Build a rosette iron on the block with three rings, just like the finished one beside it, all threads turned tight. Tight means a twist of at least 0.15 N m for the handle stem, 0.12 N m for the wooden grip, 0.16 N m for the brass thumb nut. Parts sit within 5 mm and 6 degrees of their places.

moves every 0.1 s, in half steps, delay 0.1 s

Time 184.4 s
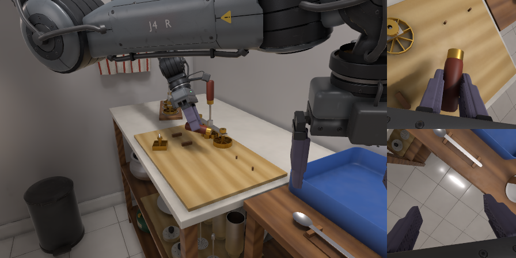C522 R547549318509599513596495472094e459503346 L501579441537586464479470407026e439490525

L419472569480426513500
L428472575477426511500
L439474582477426509500
L448474587475426508500
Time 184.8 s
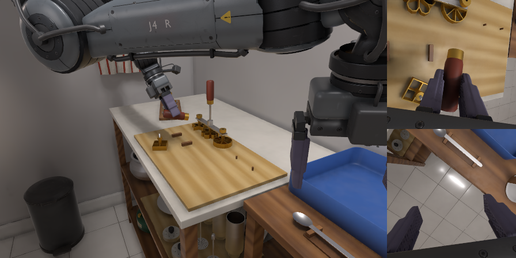C522 R547549318509599513596495472094e459503346 L484572457545585474535456417026e420481537

L457472591472426504500
L466472596472426502500
L477472601470426501500
L484472606467428499500
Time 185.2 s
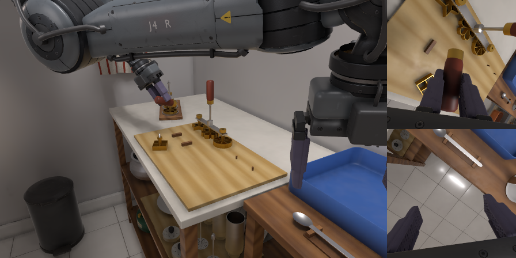C522 R547549318509599513596495472094e459503346 L475565481556582486576443468026e409463548

L490472609467428497500
L495472612465430493500
L497472614462430492500
L499470615462430490500
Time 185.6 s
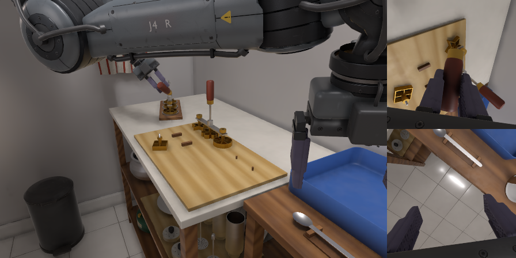C522 R547549318509599513596495472094e459503346 L473559506564577496575439527026e413447554

L499470613460432488500
L497472614457434486500
L497472614457436482500
L497470614455436481500
